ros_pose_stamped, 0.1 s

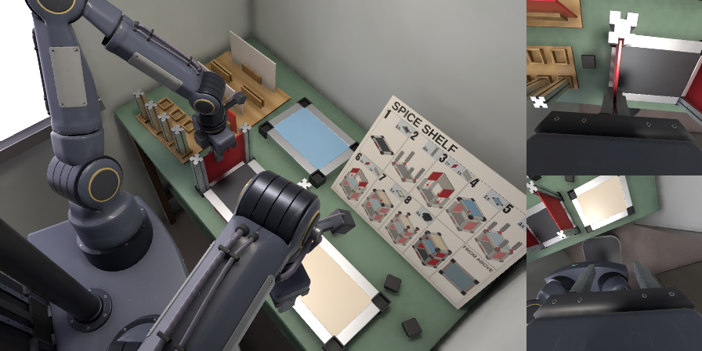R 302 -171 1146, 0 0 -100, 0 -100 0, 70. L 346 251 897, 0 0 -100, 28 -96 0, 3. Base. Camera 211 -342 1746, 22 49 -85, 92 -40 0
right_pose: {position: {x: 0.3022, y: -0.1711, z: 1.1463}, orientation: {x: 1.000, y: 0.000, z: -0.002, w: 0.001}}
right_gripper: {position: 0.0700}
left_pose: {position: {x: 0.3460, y: 0.2505, z: 0.8969}, orientation: {x: -0.990, y: -0.142, z: -0.002, w: 0.002}}
left_gripper: {position: 0.0033}
base: {forward: 0.0000, left: 0.0000, turn_left: 0.000}

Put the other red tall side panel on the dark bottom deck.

right_pose: {position: {x: 0.3024, y: -0.1711, z: 1.1463}, orientation: {x: 1.000, y: 0.000, z: -0.001, w: 0.000}}
left_pose: {position: {x: 0.3456, y: 0.2502, z: 0.8964}, orientation: {x: -0.990, y: -0.141, z: -0.001, w: 0.001}}
left_gripper: {position: 0.0263}
base: {forward: 0.0001, left: 0.0002, turn_left: 0.000}
